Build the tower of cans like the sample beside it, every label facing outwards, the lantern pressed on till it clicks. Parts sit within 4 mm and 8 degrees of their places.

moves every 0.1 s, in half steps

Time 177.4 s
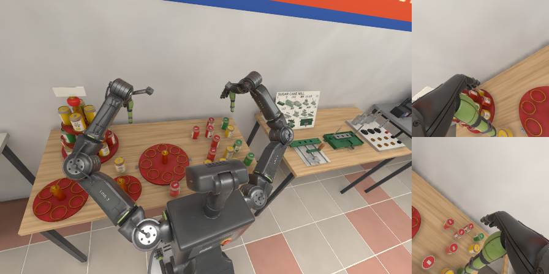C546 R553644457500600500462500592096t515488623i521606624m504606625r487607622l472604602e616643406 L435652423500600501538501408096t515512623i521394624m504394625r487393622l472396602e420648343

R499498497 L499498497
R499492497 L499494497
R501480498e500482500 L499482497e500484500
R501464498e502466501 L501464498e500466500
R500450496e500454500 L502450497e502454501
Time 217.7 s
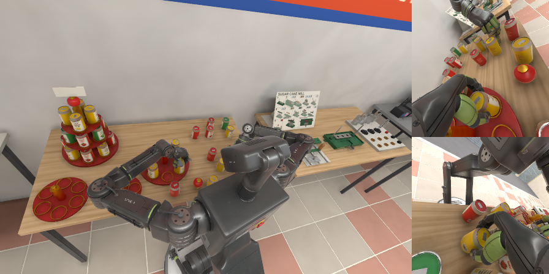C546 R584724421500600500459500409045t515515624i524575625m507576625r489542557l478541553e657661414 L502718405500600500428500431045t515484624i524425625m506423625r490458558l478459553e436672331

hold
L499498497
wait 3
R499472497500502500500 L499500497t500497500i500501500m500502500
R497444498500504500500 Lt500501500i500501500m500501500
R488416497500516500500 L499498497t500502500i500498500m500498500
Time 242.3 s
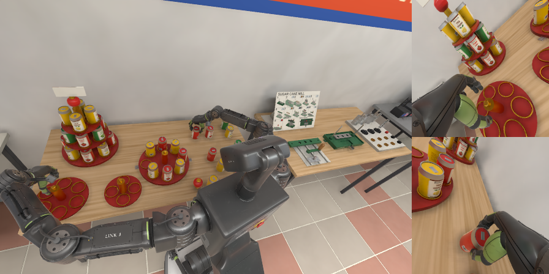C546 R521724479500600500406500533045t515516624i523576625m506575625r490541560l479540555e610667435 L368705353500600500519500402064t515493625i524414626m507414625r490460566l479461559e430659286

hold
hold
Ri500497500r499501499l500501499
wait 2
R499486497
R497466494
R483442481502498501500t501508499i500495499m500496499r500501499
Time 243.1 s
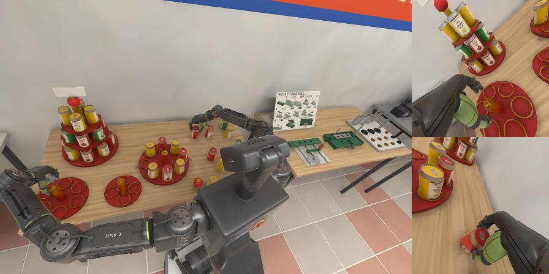C546 R520721478501600500406501533045t515516624i524576626m506575625r490541558l478541553e610666435 L367705354500600500519500402064t515493625i524414626m507414625r490460566l479461559e430659286

R467430462502496501500e488464505
R451426446499494502500e476460505
R443428439499494502500e465464505
R439430437500494500500e459466504
R441434438500494500500e453466501
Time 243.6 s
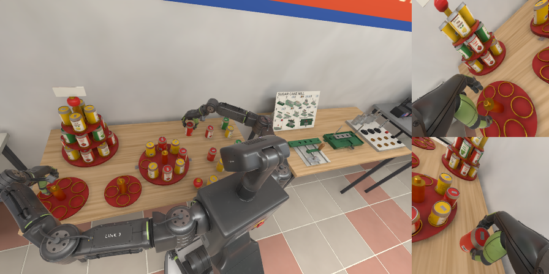C546 R507703465500600500404500529044t516516624i524575625m506575625r490542557l478541553e604656437 L367705353500600500519500402064t515493625i524414626m507414625r490460566l479461559e430659286

R440436435500494500500
R439446430498494499500
R431460428499494502500
R428482426499494502500
R427492423500494500500e429484487
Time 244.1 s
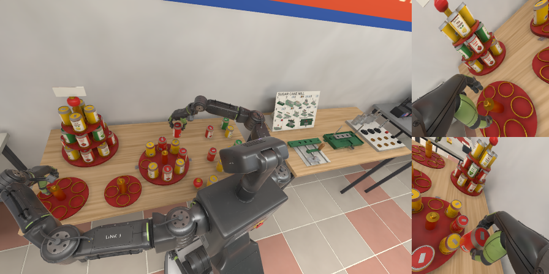C546 R489692446500600500403500523044t516516624i524575625m506575625r490542557l478541553e589650435 L368705353500600500519500402064t515493625i524414626m507414625r490460566l479461559e430660286

R429494424500494500500
R428494421499494502500
R428498421499494502500
R428498421500494500500
R428498421502494501500e418494462
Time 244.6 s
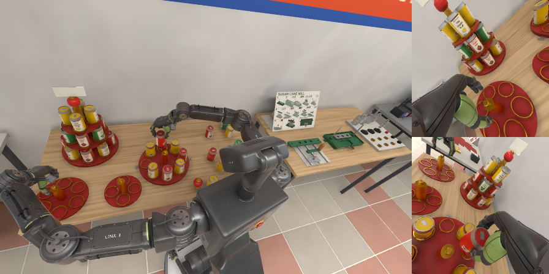C546 R469692425501600500402501518044t516516624i524575625m506575625r490542557l478541553e569648429 L367705353500600500519500402064t515493625i524414626m507414625r490460566l479461559e430659286

R436508428502494501500e430496462
R449526445499494502500
R461552459499494502500
R473578471
R481582477502496501500
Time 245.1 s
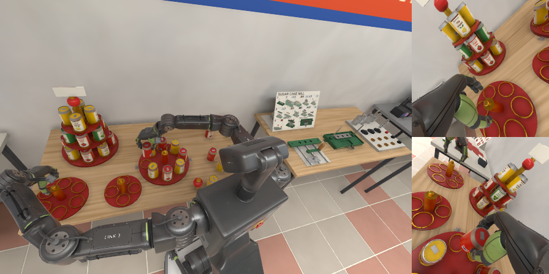C546 R456701412500600500401500513044t516516624i524575625m506575625r490542557l478541553e556654421 L367705353500600500519500402064t515493625i524414626m507414625r490460566l479461559e430659286

R490566485
R496544491500498500500
R500524496
R502510497
R503502499
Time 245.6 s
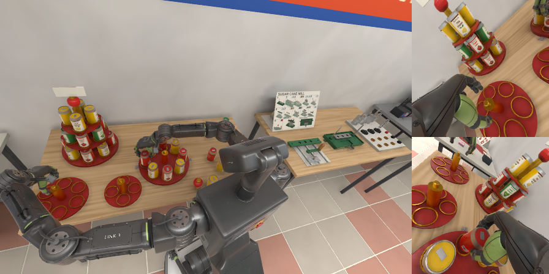C546 R453715409501600500401501511044t516516624i524575625m506575625r490542557l478541553e553660420 L367705353500600500519500402064t515493625i524414626m507414625r490460566l479461559e430659286

hold
hold
hold
R503500499500498500500
R504506500
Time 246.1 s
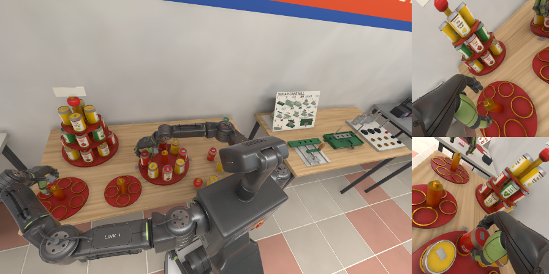C546 R453716409501600500401501511044t516516624i524575625m506575625r490542557l478541553e553661419 L367705353500600500519500402064t515493625i524414626m507414625r490460566l479461559e430659286

R504510500500498500500
R504510500
R503508499
R503508499
R503506499
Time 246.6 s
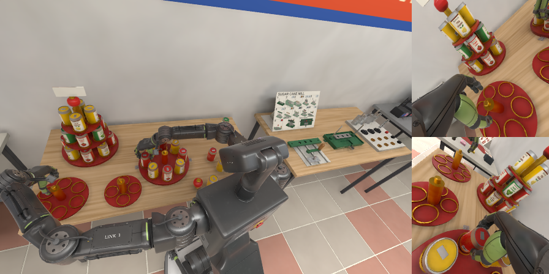C546 R453719409501600500400501510044t516516624i524575625m506575625r490542557l478541553e553663419 L367705353500600500519500402064t515493625i524414626m507414625r490460566l479461559e430659286

R503502499
hold
hold
L502510501t500496500i500504500m500505500
L501524503
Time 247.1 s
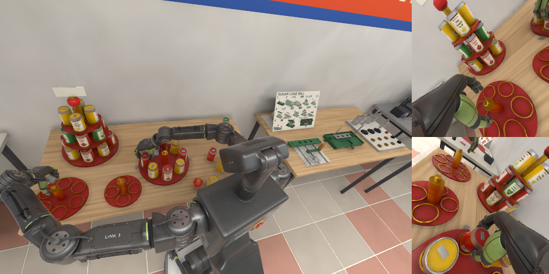C546 R453720409501600500400501510044t516516624i524575625m506574625r490542557l478541553e553663419 L367707354500600500519500402060t515491625i524416626m507416625r490460566l479461559e430660286

L502534501i500505500m500505500
L503538499t500496500i500505500m500505500
L503536499i500505500m500505500
L504532500t500496500i500505500m500505500
L504524500t500496500i500505500m500505500
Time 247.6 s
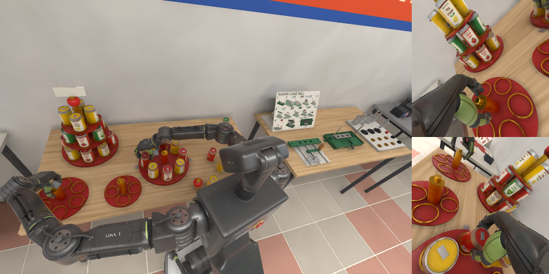C546 R453720409501600500400501510044t516516624i524575625m506574625r490542557l478541553e553663419 L367717354500600500519500402047t515486625i524423626m506424625r490460566l479461559e430663287

L503514499t500496500i500505500m500505500
L503504499t500496500i500506500m500505500
Lt500495500i500506500m500505500
Lt500495500i500506500m500505500
Lt500495500i500506500m500505500
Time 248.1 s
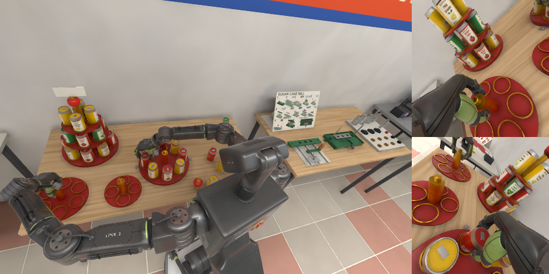C546 R453720409501600500400501510044t516516624i524575625m506574625r490542557l478541553e553663419 L367718354500600500519500402033t516479625i524432626m506431626r490460566l479461559e430664287

Lt499495500i500506500m500500499
Lt500499500i500501500m500501500
Lt500488497i499505498m500506498r500500499l500500499
Lt502478494i498510497m499511497r500500497l500500497
R503500499t501506500i499497500m500498500
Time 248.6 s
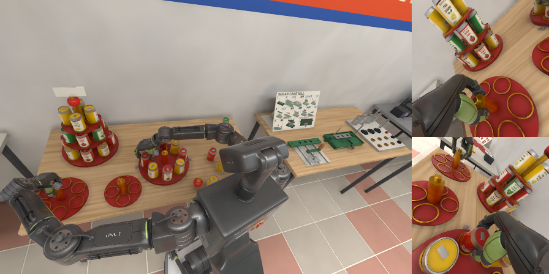C546 R453720409501600500400501510044t516516624i524575625m506574625r490542557l478541553e553663419 L367718354500600500519500402029t515477624i523434625m506432625r490460564l479460558e430664287

Rt500502500i500499500m500499500 Lt502479494i499511497m499511496r500500497
Rt500499500i500501500m500501500 Lt502479494m500511496r500500497l501499498
Rt500497500i500503500m500504500 Ll501499498
Rt500496500i500506500m500506500 Lr500500497l501499498
Rt500491500i500510500m500510500r500499504l500499502 Lr500500497l500500498
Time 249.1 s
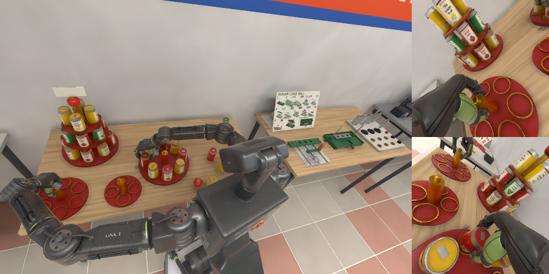C546 R453720409501600500400501510052t515512624i524579625m506579625r490542557l478541553e553664419 L367718354500600500519500402028t516477624i524434625m506432625r490460560l479459554e430664287

Rt500494500l501498503
Rt500497500i500505500l501498503 Lr500499498l500500498
Rr500500502l501498503
Rr500500502
Rr500500502l500500502 Li498511497r499499499l500499499
Rr500500502
R503492499r500500502l500500501
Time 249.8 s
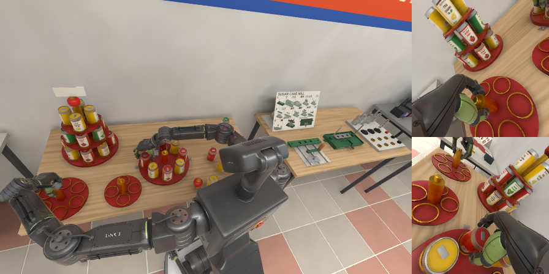C546 R453720409501600500400501510063t515508624i524586625m506585625r490541563l479538558e553664419 L367718354500600500519500402028t516477624i524434625m506433625r490459557l478459552e430664287

R504472498r500500502l500500502 Lr500499499l500499499
R505450499r500500502 L504494500
R513434501501502503500 L508480502
R529430503499506502500 L515464506
R560438507500510500500r500499501 L536446518t502476493i498512496m500512495r500499499
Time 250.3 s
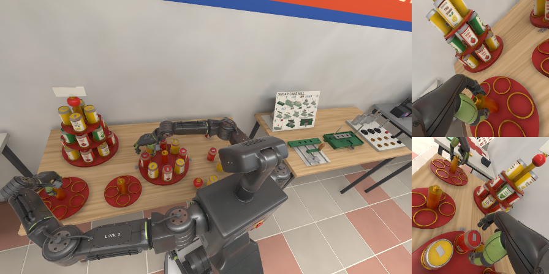C546 R455708409500600500401500512063t515508624i524586625m506585625r490541565l478538560e556657422 L368716355500600500519500402028t516477624i524434625m506433625r490458556l478458551e430663286

R590452513500512500500e570466543 L556434528t502473492i498514496m500514495
R605470515500512500500e583470544 L570430538t502471491i498515495m499515494
R609482515498512499500 L577430543
R609490515498512499500 L579432544
R608492517498512499500 L578432545m500515494
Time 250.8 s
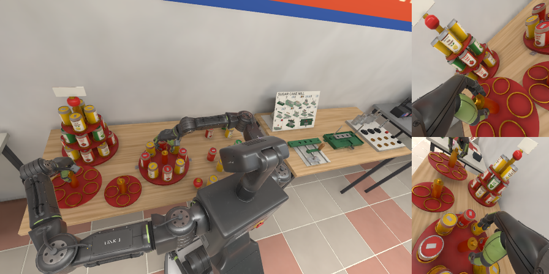C546 R482700413499600500403499523063t515508624i524586625m506586625r490540566l478538560e580651433 L386699365500600500519500402027t516476624i525437625m505433625r490457556l478458551e431658280

R608494517501512498500 L580432546
R609496515501514498500e592490512 L581436545i498509497e496486511
R611500516498514499500e598492506 L582452546500502500500e495486516
R609500515498512499500 L586470548e495492520
R608502517499512497500 L591482551e494496526
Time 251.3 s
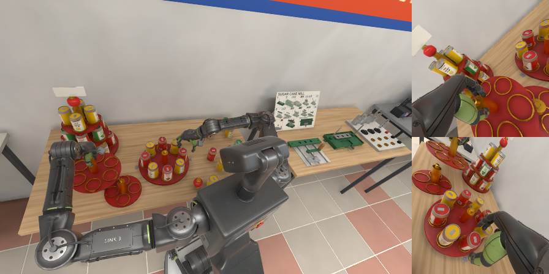C546 R510700418499600500406499535063t515508624i524586625m506586625r490540566l478538560e607650436 L407686377500600500518500402026t516476624i524438625m506432626r490457556l478458551e431655283

R610504518499512497500 L594488553e494496531
R610504518500512500500 L596490554
R609504515500512500500 L598490555
R609504515499514497500 L598488555
R609506515499514497500 L596490554m500517493
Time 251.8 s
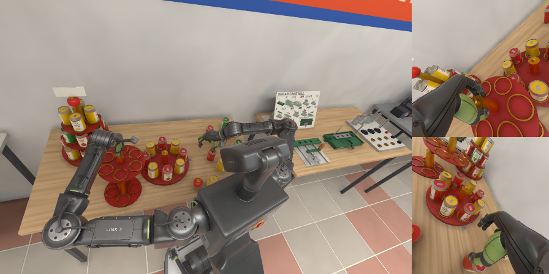C546 R536701422499600500410499544063t515508624i524586625m506586625r490540566l478538560e637652428 L430684390500600500518500402026t516476624i524438625m506432626r490457556l478458551e429654295

R609506515500512500500 L596490554501502498500
R608508517500512500500 L596490554e502490573
R608508517500512500500 L596490554e507484580
R609508515500512500500 L598490555e511486585
R609508515501514498500 L597492552502500501500e517486586
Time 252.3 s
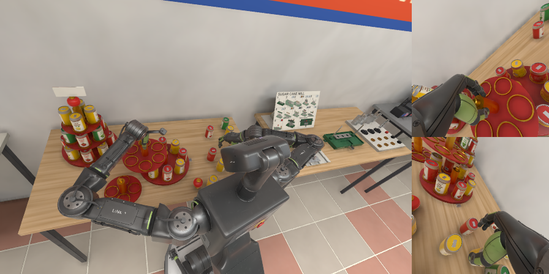C546 R568703427499600500417499556063t515508624i524586625m506586625r490540566l478538560e665655405 L458683407501600500517500401026t516476624i524438625m506432626r490457556l478458551e430652315

R608510514499514497500 L594492550e522486585
R606510513498512499500 L579494544
R607510516500512500500e545512387 L563498534
R607510516500514500500e531514395 L542506522
R601510513500512500500 L522512510
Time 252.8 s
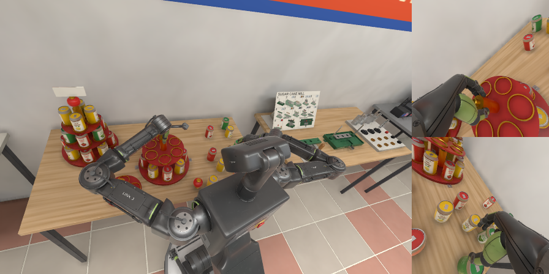C546 R597707432500600500425500566063t515508624i524586625m506586625r490540566l478538560e679659375 L478683418500600500517500401026t516476624i524438625m506432626r490457556l478458551e436649333

R578514509501510498500 L508510502
R551520504501508498500 L503504499
R529518503
R513512501
R503506499
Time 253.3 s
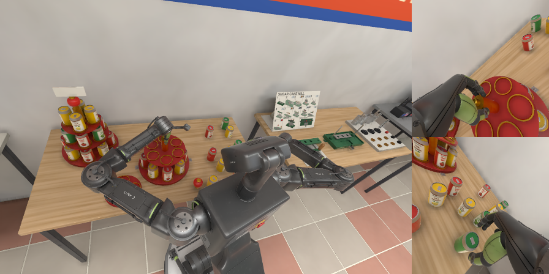C546 R610711434499600500428500570063t515508624i524586625m506586625r490540566l478538560e681659364 L479685418500600500517500401026t516476624i524438625m506432626r490457556l478458551e436650335

hold
hold
hold
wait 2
R498498496 L496498495
L494498494
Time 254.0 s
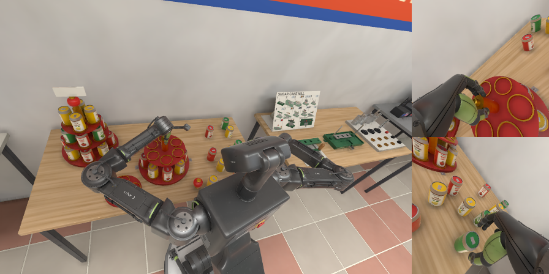C546 R610712434500600500428500570063t515508624i524586625m506586625r490540566l478538560e681659364 L479685418500600500517500401026t516476624i524438625m506432626r490457556l478458551e436650334

hold
hold
hold
R498516499t500505500i500495500m500495500 L503500499500496504500
R497536498 L507502500498494508500
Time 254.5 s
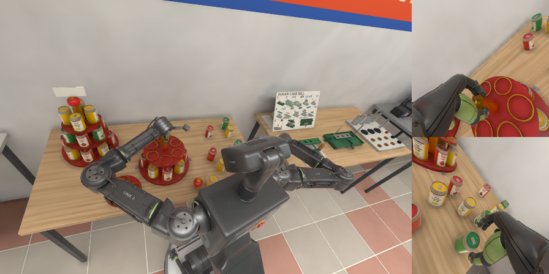C546 R609713434500600500428500570062t515508624i524585626m506585625r490540566l478538560e681659364 L479686418499600500518500402026t516476624i524438625m506432626r490457556l478458551e436650335

R498548499t500505500i500495500m500495500 L509504501498494508500t501472491i497509497m500517492
R498548499t500505500i500495500m500495500 L506504501499494506500
R499536497i500495500m500495500e499506506 L503508499
R499520497t499504500i500495500m500495500 L499510497
R499506497t499499500i500499500m500499500 L499512495
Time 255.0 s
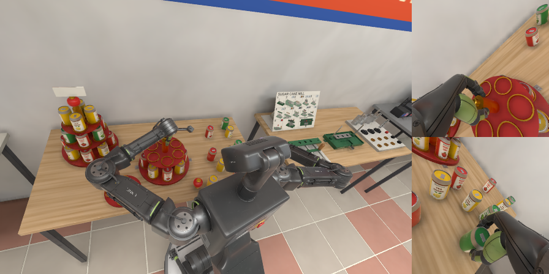C546 R609724434499600500428500570048t515514624i524578626m506577625r490540566l478538560e681659367 L480688419495600499522500402026t515476624i523438625m506432625r490457556l478458551e438651338

Rt500504500i499498500r500500499l501501499 L500510496
Rt501508499i499497499m500499499r500500497l501501498 L499510497
Rl501501497 L499508497
Rt501508499i500496499m500496499r500500497 L499504497
Rm500496500r500500497l500500498 L499502497
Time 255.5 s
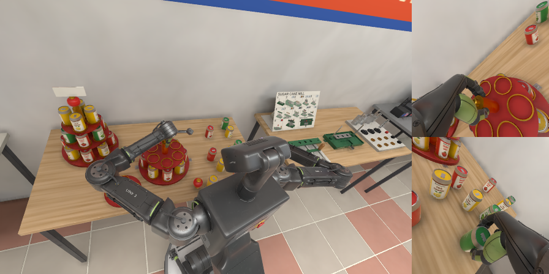C546 R609724434499600500428500570046t515516624i524578625m506577624r490540563l479540557e681659367 L480692418495600499522500402026t515476624i523438625m506432625r490457556l478458551e437652337

Rr500500497l500500498
Rr500500497l500500498
hold
Rr500501498l500501498
L499502497t501479494i499506498m500514494
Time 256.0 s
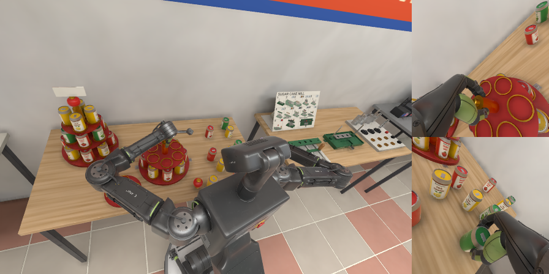C546 R609724434499600500428500570046t516516624i524577625m506576625r490540560l479540554e681659367 L480692418495600499522500402026t515476624i523438625m506432625r490457556l478458551e437652337

Lt500493498i500502499m500505498
Rr500501499l500501499 Lt500501500i500499500m500499500
L499500497t500503500i500497500m500497500
Lt500505500i499495500m500496500
Rr499501499 Lt501516499i500480500m500484499r500502504l501502503
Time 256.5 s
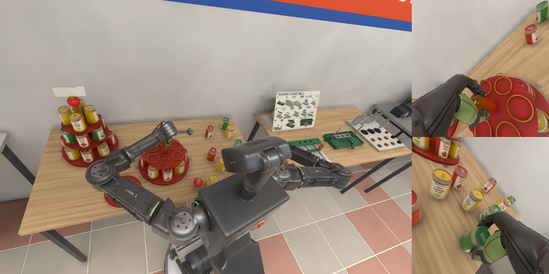C546 R609724434499600500428500570046t516516624i524577625m506576625r490541558l478541553e681659367 L481692418495600499522500402034t515479624i523433625m506427626r490457556l478458551e437653337

Lt500515500i500476500m500482499r500501503l501503504
Lt500511500i500483500m500488499r500502507l500502504
Li500494500m500497500r500501504
Ll500500502
Lr500500502
Lr500500502l500500502
L498496499t500499500r500500502
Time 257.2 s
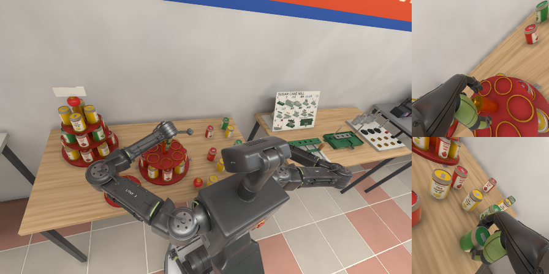C546 R609724434499600500428500570046t516516624i524577625m506576625r490542558l478541553e681659367 L481692418495600499522500402064t515493624i524414625m506414625r490460563l478460556e437653337

L498484499r500500502l500500502
R498494499 L499466497500502500500r500500502
R494474499 L502450492500508500500
R485448498500496500500 L508442486498516499500l501500501
R463426497500490500500 L514448476498524499500e496474486
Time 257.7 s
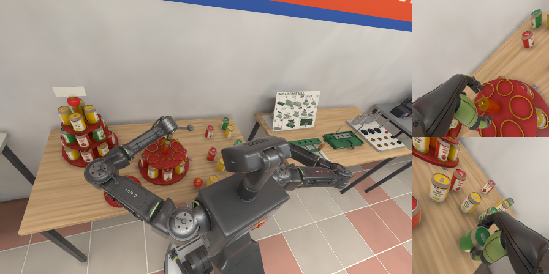C546 R608719434500600500428500569046t516516624i524577625m506576625r490542558l478541553e681658367 L482683417495600499516499401064t515492624i524414625m506414625r490460566l478460558e437649337

R438414496500484500500 L520464465498528499500e491482479
R426412496500482500500 L524482459499530497500l500501501e491492476
R419418497500482500500 L528498456499530497500e487508474
R411434497500482500500 L529510454499530497500e487516474
R403452497500482500500 L531520455499528497500e487516474
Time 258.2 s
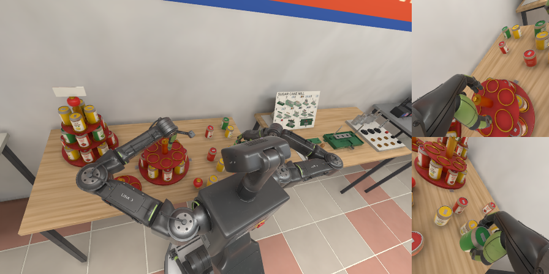C546 R589699433500600500418500557046t516516624i524577625m506576625r490542558l478541553e676658386 L489679407496600499488499401064t515492624i524414625m506414625r490460566l479461560e434648330

R394470496500482500500 L528526456500528496500
R389482496500482500500 L528530456500530496500
R387486495502482501500 L528532456498530496500
R388488493501482503500 L527532458499528497500
R388488493499482502500e409480586 L528532456499530497500
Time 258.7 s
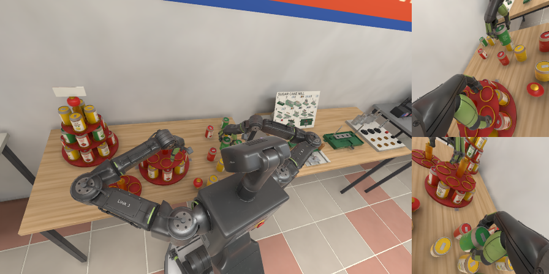C546 R563694433500600500410500544046t516516624i524577625m506576625r490542558l478541553e658654414 L496686397498600499465499407064t515492624i524414625m506414625r490460566l478461560e432654324

R387486495500482500500e404478578 L528530456500530496500
R387486495502482501500e396480567 L528530456500530496500
R388488493502484501500e393484556 L528532456499528497500
R390486494502484501500e392486546 L530530457501528498500
R390484494502482501500e393488537 L530530457501528498500
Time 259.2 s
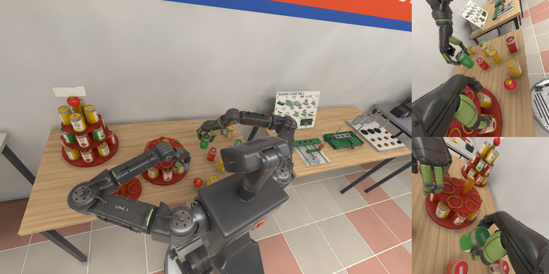C546 R533692431501600500404501529046t516516624i524577625m506576625r490542558l478541553e629648431 L503695386500600500441500420064t515492624i524414625m506414625r490460566l478461560e430659319

R390486494501482503500e392488527 L524530463500526500500
R390488494501482503500 L520530470500524500500
R389488496499482502500 L517526480500518500500
R395490494500482500500 L511522485498510499500
R417496496502486501500 L505514491
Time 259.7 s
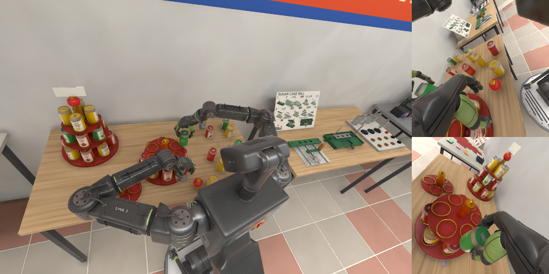C546 R500689430501600499401501510046t516516624i524577625m506576625r490542558l478541553e600647436 L509704378500600500425500434064t515492624i524414625m506414625r490460566l478461560e430664317

R442504496501490503500 L503508495500502500500
R469510498501494503500 L504504498
R488510500
hold
R503500499
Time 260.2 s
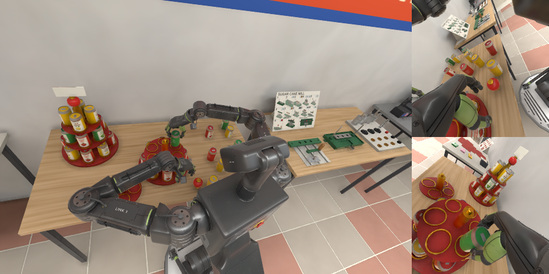C546 R491691430500600500400500505046t516516624i524577625m506576625r490542558l478541553e591649435 L509706377500600500424500435064t515492624i524414625m506414625r490460566l478461560e431665317

hold
hold
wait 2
R504496500 L504498500
hold
L504498500
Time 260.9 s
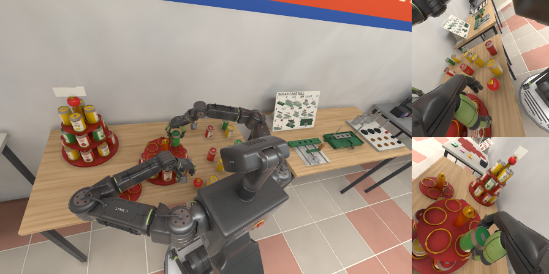C546 R491692430500600500400500505046t516516624i524577625m506576625r490542558l478541553e591649436 L509706378500600500424500435064t515492624i524414625m506414625r490460566l478461560e431665317

hold
hold
hold
R505502499
R507506500500502500500
R506510501500504500500
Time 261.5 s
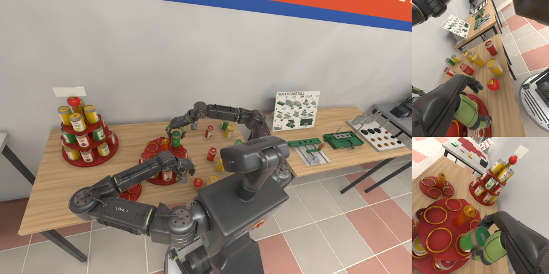C546 R492693430500600500400500506046t516516624i524577625m506576625r490542558l478541553e592650436 L509706378500600500424500435064t515492624i524414625m506414625r490460566l478461560e431665318

R504508500
R503508499
R503508499
R502506497
R502504497e500498500
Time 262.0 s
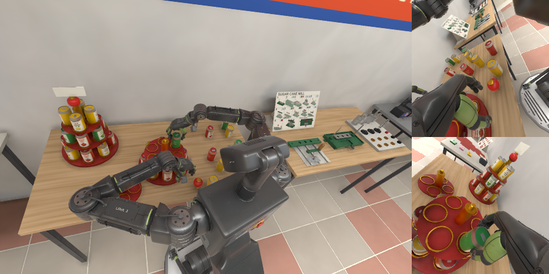C546 R492695430500600500400500507046t516516624i524577625m506576625r490542558l478541553e592651436 L509706378500600500424500435064t515492624i524414625m506414625r490460566l478461560e431665318

Re498492499
hold
R503496499
hold
Rt499505500i500497500
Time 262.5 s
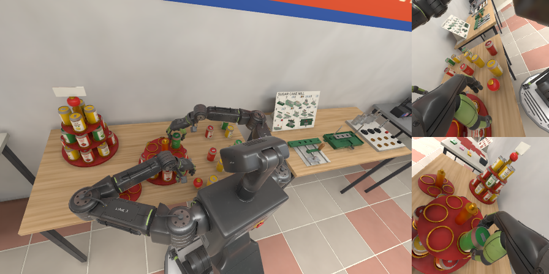C546 R492696430500600500400500507046t516516624i524577625m506576625r490542558l478541553e593650436 L509706378500600500424500435064t515492624i524414625m506414625r490460566l478461560e431665318

Rt500502500i500499500m500499500
Rt500499500i500501500m500501500
Rt501497500i500504500m500504500
Rt500495500i500505500m500505500
Rt500492500i500507500m500509500r500498503l500500502
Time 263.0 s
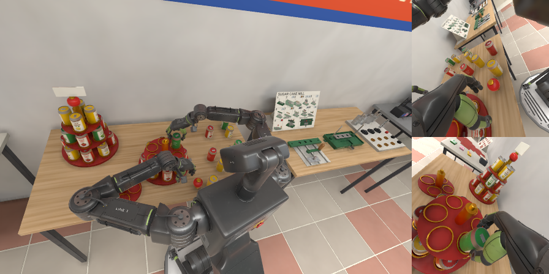C546 R492696430500600500400500507052t516513624i524580625m506579625r490542558l478541553e593650436 L509706378500600500424500435064t515492624i524414625m506414625r490460566l478461560e431665318

Rt500494500m500507500r501497504l501498505
Rt500497500m500504500r500499506
Rl500500503
Rr500501503l500500502
Rr500500502 L505498499
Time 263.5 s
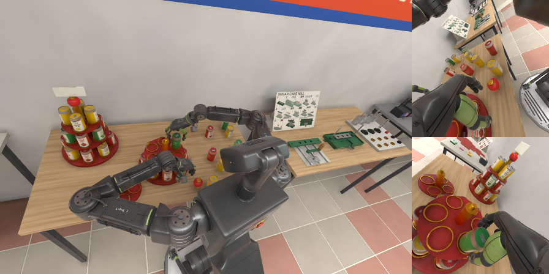C546 R492696430500600500400500507063t515507624i524585625m506586625r490540564l478540558e593650436 L509706378500600500424500435064t515492624i524414625m506414625r490460566l478461560e431665318

Rr500500502l501499502 L515496502500502500500
R501496498 L530496508500504500500
R503476499 L549494515500508500500
R504454500 L566492518500510500500
R511440502 L576492521502512501500
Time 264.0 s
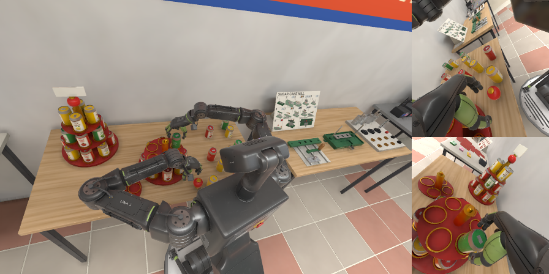C546 R492691430500600500400500507063t515507624i524585625m506586625r490540566l479539560e593648436 L519705381500600499421500439064t515492624i524414625m506414625r490460566l478461560e434666330

R525440505500502500500 L580492521502512501500e541492589
R553458512500504500500 L580494521500512500500
R579482518500504500500 L578494520500512500500
R595500523500504500500 L577496522500512500500
R601508526500506500500e598510495 L577498522501512498500
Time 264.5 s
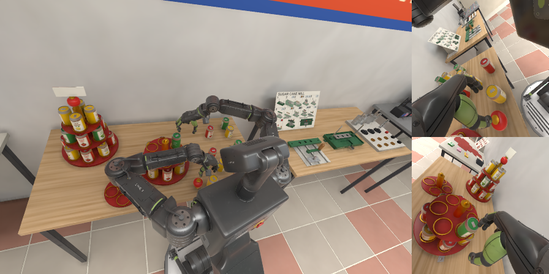C546 R505683434500600500400500509063t515508624i524585625m506586625r490540566l479539560e607646436 L538704386500600500415500447064t515492624i524414625m506414625r490460566l478461560e448664352

R600518528500506500500e595510488 L577498522501512498500
R596524526500504500500 L577500519502512501500
R597530524498504499500 L577502519502512501500
R599528525499504497500 L576502521501512498500
R597528524501506498500 L574504520501514498500
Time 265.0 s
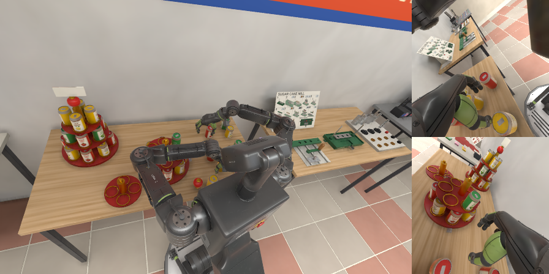C546 R534690442500600500401500514063t515507624i524585625m506586625r490540566l479539560e633651430 L561704393500600499409499458064t515492624i524414625m506414625r490460566l478461560e465665368

R595528523 L574504520501514498500e567484539
R595528523500504500500 L574506520501512498500e571470537
R596528526500506500500 L572506519503510499500e568486530
R598528527501506498500 L564510517503510499500e565504524
R597530524499504497500 L555512513500510500500e559512518
